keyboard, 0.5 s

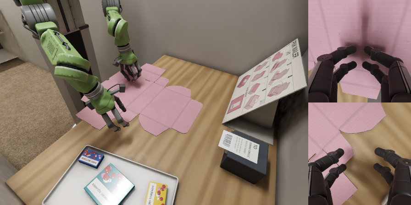R -116 461 404, 39 91 10, 27 -1 -96, 60, tips 19 -38 147, 18 38 147, -18 38 147, -18 -37 146. L -100 478 707, 19 98 -3, -82 18 54, 13, tips 18 15 146, 18 -14 146, -18 -13 145, -18 14 146. Base. Camera 1318, 2 68 73, 100 -3 0

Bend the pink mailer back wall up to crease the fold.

R> d19 r12 s1 i10 e15 l8 L> a72 f3 w1 k6 l2 z3
